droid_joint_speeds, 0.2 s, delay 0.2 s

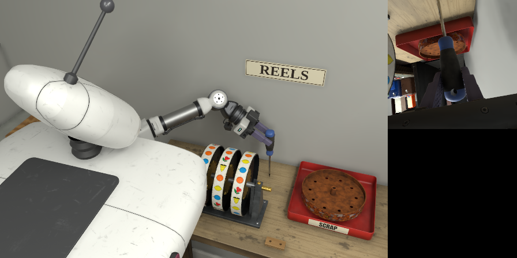R joints -40 83 80 90 55 59 -127, 791 -226 180, -3 -84 -54, 100 -4 0, 32. Torso joints 654. Base. Camera -238 -374 1009, 74 30 -60, 34 -94 -6

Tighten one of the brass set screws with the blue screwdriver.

[0.34, 0.58, 0.29, -0.17, 0.19, 0.42, -0.36, 0.77, 0.000, 0.000, 0.000, 0.00]
